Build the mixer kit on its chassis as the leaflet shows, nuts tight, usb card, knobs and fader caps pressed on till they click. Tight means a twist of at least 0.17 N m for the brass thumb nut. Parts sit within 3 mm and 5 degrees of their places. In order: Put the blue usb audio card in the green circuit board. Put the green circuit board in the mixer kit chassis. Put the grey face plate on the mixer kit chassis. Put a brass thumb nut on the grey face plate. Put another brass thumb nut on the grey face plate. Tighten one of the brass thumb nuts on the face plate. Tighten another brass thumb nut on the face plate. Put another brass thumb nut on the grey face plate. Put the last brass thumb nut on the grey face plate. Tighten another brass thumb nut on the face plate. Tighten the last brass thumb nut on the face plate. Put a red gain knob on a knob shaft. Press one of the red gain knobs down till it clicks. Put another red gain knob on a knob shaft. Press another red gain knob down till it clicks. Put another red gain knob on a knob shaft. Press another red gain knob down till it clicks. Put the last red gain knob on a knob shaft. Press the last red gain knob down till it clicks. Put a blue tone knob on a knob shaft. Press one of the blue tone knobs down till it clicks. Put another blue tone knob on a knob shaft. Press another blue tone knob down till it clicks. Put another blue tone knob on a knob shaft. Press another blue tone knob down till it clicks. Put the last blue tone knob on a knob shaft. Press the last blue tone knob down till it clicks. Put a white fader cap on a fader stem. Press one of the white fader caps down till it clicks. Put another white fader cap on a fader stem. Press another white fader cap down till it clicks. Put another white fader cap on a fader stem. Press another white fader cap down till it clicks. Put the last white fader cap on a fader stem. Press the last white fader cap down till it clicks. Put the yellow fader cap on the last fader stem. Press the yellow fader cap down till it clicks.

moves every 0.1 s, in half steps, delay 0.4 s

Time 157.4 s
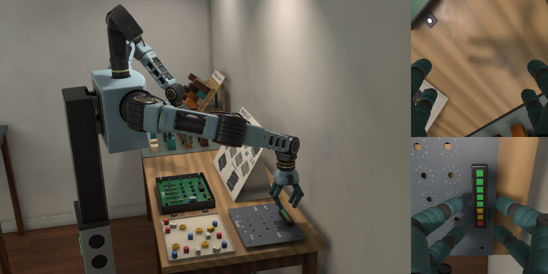C520 R563707634500600499598500520032t518476631i519524631m481524631r481476631e513620586 L459689758499600500413500549099t519558631i519442631m481442631r481557631e410578775

R500530500
R498540499503500499500
R498544499
R499542497
R498536499
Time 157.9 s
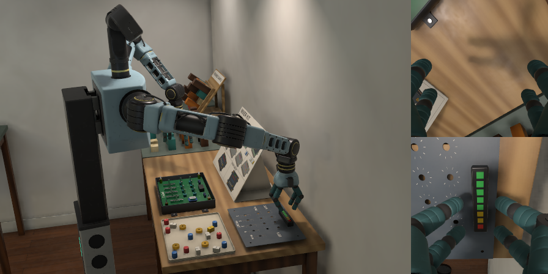C520 R563710634500600499598501520032t518476631i519524631m481524631r481476631e513621586 L459689758499600500413500549099t519558631i519442631m481442631r481557631e410578775

R498526499
R498516499
hold
hold
Rt500505500i500495500m500495500r500505500
